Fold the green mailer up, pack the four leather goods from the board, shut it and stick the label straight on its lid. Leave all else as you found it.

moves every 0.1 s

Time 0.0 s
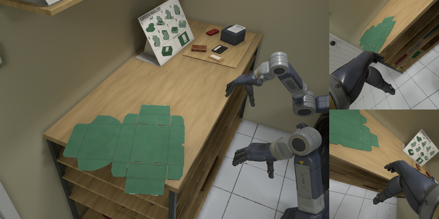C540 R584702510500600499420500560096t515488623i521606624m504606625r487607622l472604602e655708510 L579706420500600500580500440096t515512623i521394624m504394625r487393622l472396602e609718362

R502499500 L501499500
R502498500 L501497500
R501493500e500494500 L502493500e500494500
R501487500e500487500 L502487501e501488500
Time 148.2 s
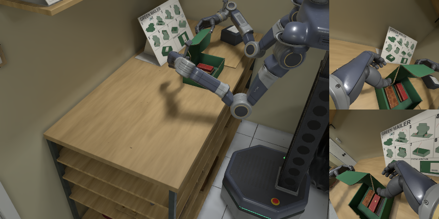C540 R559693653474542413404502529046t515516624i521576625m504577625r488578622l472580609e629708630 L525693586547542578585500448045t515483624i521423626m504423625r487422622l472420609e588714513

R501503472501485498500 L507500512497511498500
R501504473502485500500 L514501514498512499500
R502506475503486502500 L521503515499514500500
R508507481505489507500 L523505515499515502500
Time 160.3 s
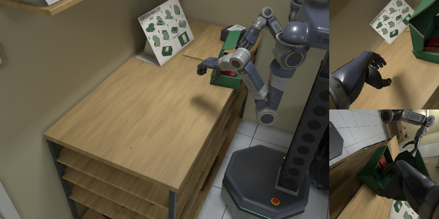C540 R613713636451586510472495404050t515514625i521579626m504579625r488579622l472582609e683720623 L556701554483597520562526426046t515484624i521423625m504423625r487422622l472420609e617723512

hold
hold
R502499499 L501499499
hold
hold
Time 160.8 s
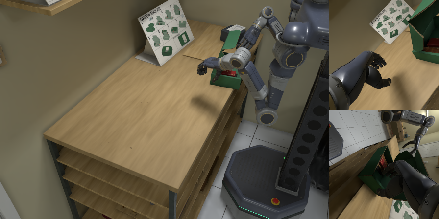C540 R613713636451587510472495404050t515514625i521579626m504579625r488579622l472582609e683720622 L556701554483597520562526426046t515484624i521423625m504423625r487422622l472420609e617723512

L501499499
hold
R500500499500499500500t500503500i500497500m500498500r500497500l500497500
R498510500502496500500t500505500i500495500m500495500r500495500l500494500 L501500499
R496523502505493499500t500505500i500494500r500495500l500494500
R496527502504493499500t500505500i500494500m500495500r500495500l500494500
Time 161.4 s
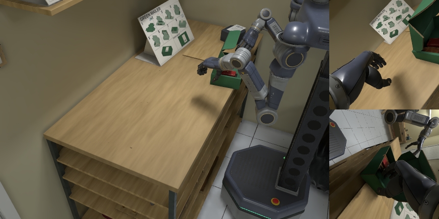C540 R612718636451586510477499403042t515518625i521574626m504575625r488575622l472577609e682721620 L556701554483597520562526426046t515484624i521423625m504423625r487422622l472420609e617723512

R496523501502495500500t500505500i500494500m500495500r500495500l500494500
R498516501500497500500t500505500i500494500m500495500r500495500l500494500
R499510500t500505500i500494500m500495500r500495500l500495500
Rt500505500i500494500m500495500r500495500l500495500
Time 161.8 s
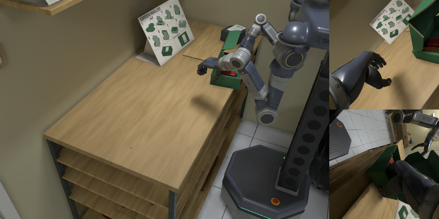C540 R611726637451587508482500402029t515524625i521567626m504569625r488569622l472569609e680722615 L556701554483597520562526426046t515484624i521423625m504423625r487422622l472420609e617723512

R501501499t500506500i500494500m500495500r500495500l500495500
Rt500506500i500494500m500495500r500495500l500495500
Rt500506500i500494500m500495500r500495500l500495500
Rt500506500i500494500m500495500r500495500l500495500
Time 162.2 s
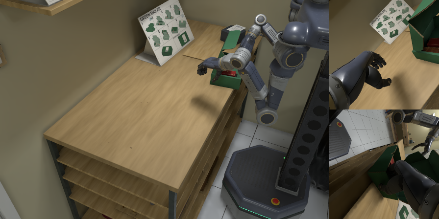C540 R611726637451587509482500402015t515531625i521559626m504563625r488562622l472563609e679722615 L556701554483597520562526426046t515484624i521423625m504423625r487422622l472420609e617723512

Rt500506500i500493500m500495500r500495500l500495500
Rt500506499i500498499m500495500r500495500l500495500
Rt500501499m500495500r500495500l501495500
Rm500495500r500495500l501495500
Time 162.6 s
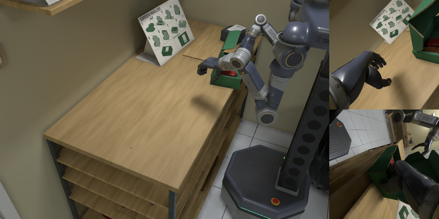C540 R611726637451587509482500402008t515534625i521557626m504557625r488557622l472557609e680722615 L556701554483597520562526426046t515484624i521423625m504423625r487422622l472420609e617723512

Rm500497500r500495500
Rt501512497i499493498m500499499r500496500l500498500
Rt502524492i499488496m500497497r500497499
Rt504533485i499483493m500493496r501495498
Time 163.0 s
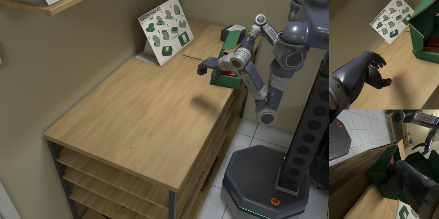C540 R611726637451587509482500402006t515535624i521556625m504555625r487552622l473553609e680722615 L556701554483597520562526426046t515484624i521423625m504423625r487422622l472420609e617723512

Rr501494497
Rt503530486i498482492m501492496l500499500
hold
hold
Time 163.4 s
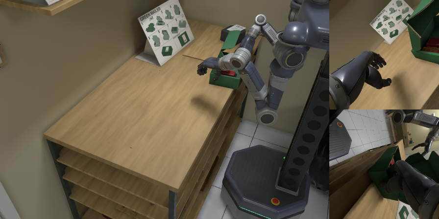C540 R611726637451587509482500402003t515537624i518556625m504555625r487552622l473552609e680722615 L556701554483597520562526426046t515484624i521423625m504423625r487422622l472420609e617723512

R495499498 L500499497
R488499496500501500500 L499499495
R479499492500502500500 L499500494
R472499490500503501500 L499500493
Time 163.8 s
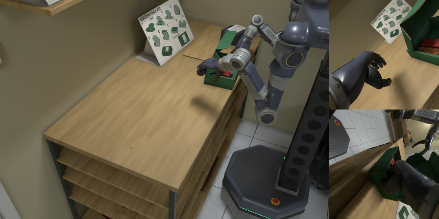C540 R604726635451587510481500402003t515537624i517556625m504555625r487552622l473552609e680721619 L555701552483597520562526426046t515484624i521423625m504423625r487422622l472420609e617723512

R468499489500503501500 L499500493
R466499490500503501500 L498500493
R465499493500503501500 L498500494
R466499496500503501500t502529486 L500500495
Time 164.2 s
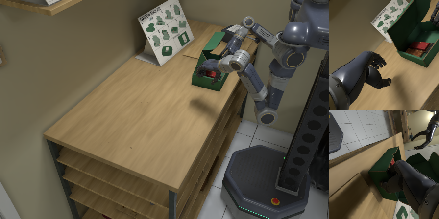C540 R588726631452587512477500403003t515537624i517556625m504555625r487552622l473552609e678719631 L554701549483597520562526426046t515484624i521423625m504423625r487422622l472420609e616723512

R469500499500503501500 L507501506498497499500
R472502503499503502500 L515504520496493498500
R476504507498503502500 L517506530495491498500
R480504509497503502500e492494513 L514507533495490498500
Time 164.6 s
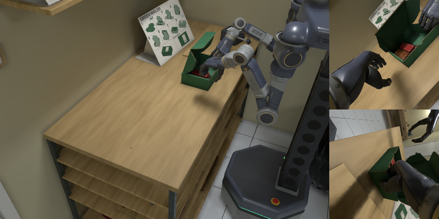C540 R576727633452587512473498404003t515537624i517556625m504555625r487552622l473552609e672716640 L559703558484598512570520431046t515484624i521423625m504423625r487422622l472420609e619723512

R485503507498502502500e495495510 L510507534495490498500
R490502505499502502500t501529487i503481492r501494497 L507508534494490499500
R495500502 L504508535494490499500
R499500501t500529487i499483493 L501508535495490498500e467494515
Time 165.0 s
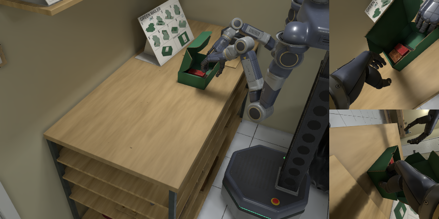C540 R572728635450586511471496404003t519536624i528555626m505554624r487551621l473552609e670714643 L562707574486599501580512441046t515484624i521423625m504423625r487422622l472420609e611722515

Rt497530486i493487495m500494497 L498508535495491498500e466492519
R501502500 L496508535495491498500e468489523
Ri496484493 L494508535495490498500
L492507533495490498500
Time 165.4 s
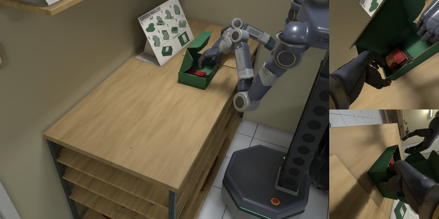C540 R572728635450586511471496404003t516537624i522556626m504555625r487552622l473552609e670714643 L560711589490599491588505453046t515484624i521423625m504423625r487422622l472420609e597717525

L495504522497494499500
hold
hold
hold
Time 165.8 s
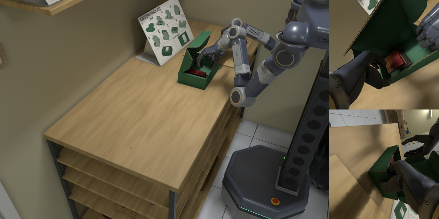C540 R572728635450586511471496404003t516537624i521556626m504555625r487553622l473552609e670714643 L559711593491599489590504456046t515484624i521423625m504423625r487422622l472420609e593715530

L500500499
Rt499529487i499483493r502493497
Li500499500
Lt500505501i499493501m500508496r500504499l500501500
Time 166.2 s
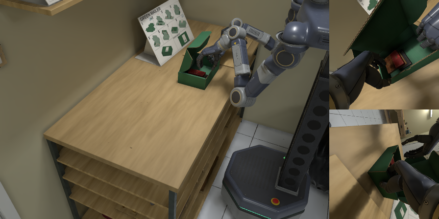C540 R572728635450586511471496404003t515537624i521556626m504555625r487553622l473552609e670714643 L559712593491599489590504456046t515484624i521422625m504423625r487422621l472420609e593715530

Lt500515501i497484501m500522483r501521490l502512498
Lt500522500i495477499m501530464r502535471l505531487
Lt500521498i495480497m502523461r502531455l507538466
Lt500514497m501509471r502514462l504525456
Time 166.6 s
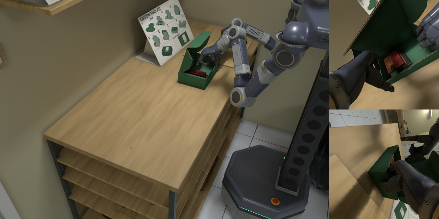C540 R572728635450586511471496404004t515537624i521556626m504555625r487553622l473552609e670714643 L559712593491599489590504456067t515508624i516396624m506456584r490461582l479459584e593715530

Lm501502486r501502479l501508468
Lm500500494l500500488
Lr500499495l500499496
Ll500499497
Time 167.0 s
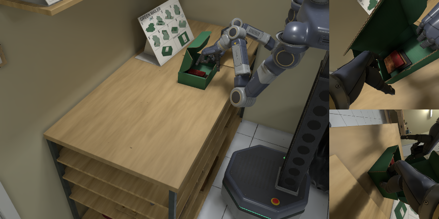C540 R572728635450586511471496404004t515537624i521556626m504555625r487553622l473552609e670714643 L559712593491599489590504456072t515512623i515394624m506456575r490460567l479461561e593715530

Lr500500498l500500498
hold
hold
hold
hold
hold
hold
hold
Rt498528487m500493497r501492496
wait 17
L484507507497501501500
L468514514495501502500
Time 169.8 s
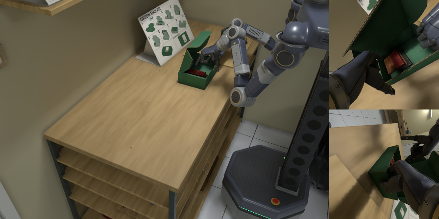C540 R573728635450586511471496404004t515537624i521556626m504555625r487553622l473552609e670714643 L556713594490599487589503455072t515512623i515394624m506456575r490460566l479461560e593714531

L468520513
L477525508
R501500499500500500500 L485527504500501501500
L489528502
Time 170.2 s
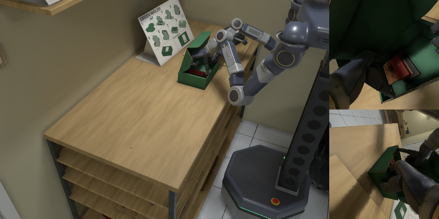C540 R573728635450586511471496404004t514537624i521556626m504555625r487553622l473552609e670714643 L545720599489598484589502455081t513521619i515394624m506456575r490460566l479461560e591713531

L492532501t502490504
R499501500 L495533499t504482508
L497531497t507474512
L499528495t509467516
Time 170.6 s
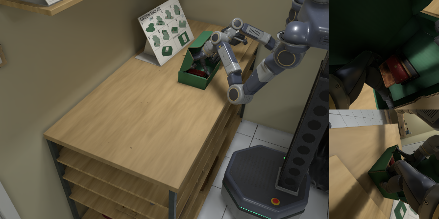C540 R573728635450586511472496404004t514537624i520557626m504555625r487553622l473552609e670714644 L544726600495598481589496455095t508535609i515394624m506456575r490460566l479461560e590712532

L500527494t512462518
L500527494t513456519
L500529494t515452519
Ri499482492m501494497l500499500 L499530494t516448519
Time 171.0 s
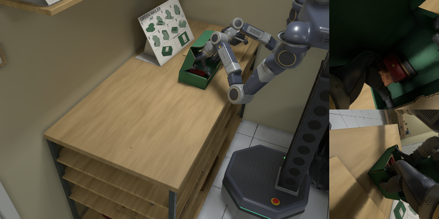C540 R573727635450586511472496404004t514537624i520556626m504555625r487552621l472552609e670714643 L545727600497598480589494455095t507536608i515394623m506456575r490460566l479461560e590712532

Lt518446519
Lt519445519
Rt499527488i501481492 Lt520445519i501501500
L498529493t521445519
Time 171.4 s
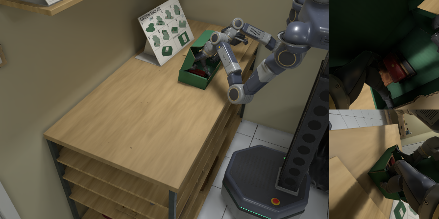C540 R574728635450586511472496404003t513537624i516556625m504555625r487552621l472552609e670714643 L545727600497598480588493454095t507536608i514394623m506456575r490460566l479461560e590712532

Ri503480491 Lt522445519
Lt523445519i502501501
Lt523445519
Ri498485494l499499499 L498530494505498511500t523445518
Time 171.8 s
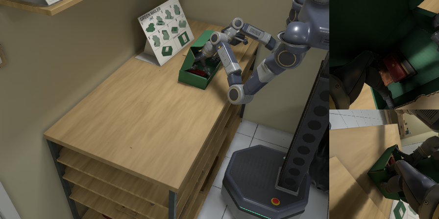C540 R573727635450586512472496404004t515536624i524556626m504555625r487552621l472552609e670714644 L545727600497598481588493453095t509536608i516394624m506456575r490460566l479461560e590712532

Lt524445518
Li500502500
Lt524445518
Rl502499500 L499530495t525445518i500503501
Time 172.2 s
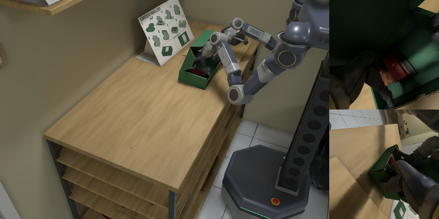C540 R573727635450586512472496404004t514537624i523556626m504555625r487552621l471551609e670714644 L545727600498598481588493453095t510536609i516394623m506456575r490460566l479461560e590712532

Li500504501
Li500506502
Lt525444518i500507502
Li500507502
Li500507502
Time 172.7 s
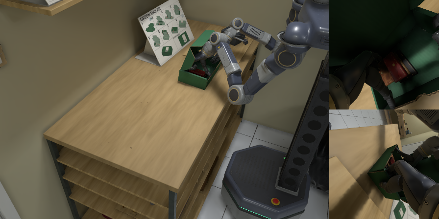C540 R573727635450586512472496404004t514537624i523556626m504555625r487552621l472551609e670714644 L545727599498598481588493453093t511536609i515398625m506456575r490460566l479461560e590712532

Rt499528488i497484493m500494498 Li500507502
hold
L500530496i500506501
Ri500482492l502499499
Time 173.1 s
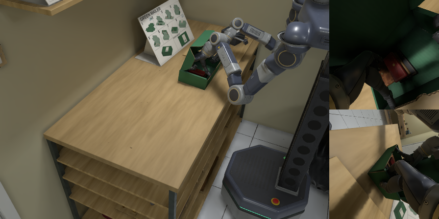C540 R573727635450586511472496404004t514537624i520556626m504555625r487552621l472551609e670714644 L545727599498598481588493453092t512536609i515401626m506456575r490460566l479461560e590712532

hold
hold
Ri498484493 Lt523444518
Li501505501
hold
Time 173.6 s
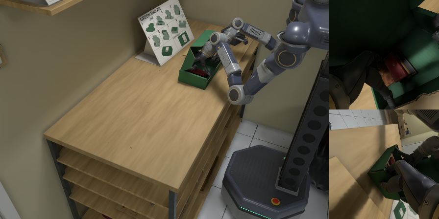C540 R573727635450586511472496404004t514536624i522556626m504554625r487552621l472551609e670714644 L545727599498598481588493453091t512536609i515402625m506456575r490460566l479461560e590712532

Li501506502
hold
hold
Lt522444518
L500528496i500503500
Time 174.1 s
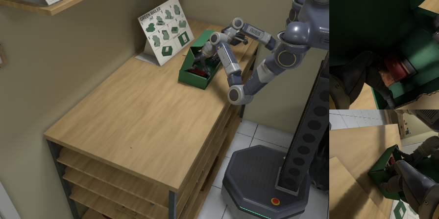C540 R573727635450586511472496404004t514536624i522556626m504554625r487552621l473551609e670714644 L545727599498598481588493453091t512536609i516403626m506456575r490460566l479461560e590712532

L500512497i500502500
Rt500528488l501500500 L500493497i500501500
L499483498i500494499
L500483499t518457508i500490498
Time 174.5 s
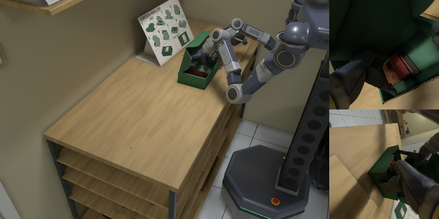C540 R572728635451586511471496404004t515536624i522556626m504554625r487552622l473551609e670714644 L545721598495598482588496454053t527498627i516403626m506456575r490460566l479461560e589712533

L502488499t498497501i499492498
L503493499t486523497i500496498
Lt485526496i500498499
Lt490517496
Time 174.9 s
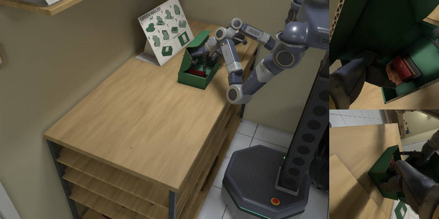C540 R573728635451586511471496404004t515536624i522556626m504555625r487552622l473551609e670714644 L545718599489598484589503455063t520504625i515395624m506456575r490460566l479461560e590712532

Lt495508498
Lt498503499
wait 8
Rt501528488i497483493m501494497l499500500
hold
